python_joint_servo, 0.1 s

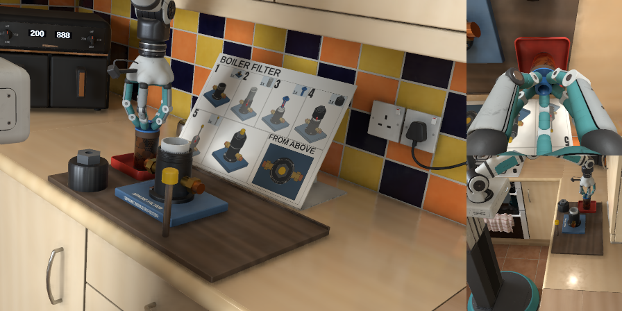R joints -35 66 57 0 57 -6, 634 405 131, 0 0 -100, 75 66 0, 22, tips 0 -19 147, 18 -6 148, 11 14 148, -12 16 147, -19 -6 148. Torso joints 909. Base. Camera -62 -680 477, 63 71 -30, 76 -64 11
arm.servo_j([-0.612, 1.157, 0.988, 0.004, 0.994, -0.112])
arm.gripper.move(0.022)
arm.move_thumb(0.000, -0.019, 0.147)
arm.move_index(0.018, -0.006, 0.148)
arm.move_middle(0.011, 0.014, 0.148)
arm.move_ring(-0.012, 0.016, 0.147)
arm.move_little(-0.019, -0.006, 0.148)
torso.move(0.909)
base.move(0.000, 0.000, 0.000)

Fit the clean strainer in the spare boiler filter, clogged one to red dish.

arm.servo_j([-0.612, 1.159, 0.987, 0.003, 0.994, -0.112])
arm.gripper.move(0.006)
arm.move_thumb(0.000, -0.014, 0.144)
arm.move_index(0.008, -0.003, 0.143)
arm.move_middle(0.006, 0.007, 0.143)
arm.move_ring(-0.007, 0.009, 0.143)
arm.move_little(-0.010, -0.003, 0.143)
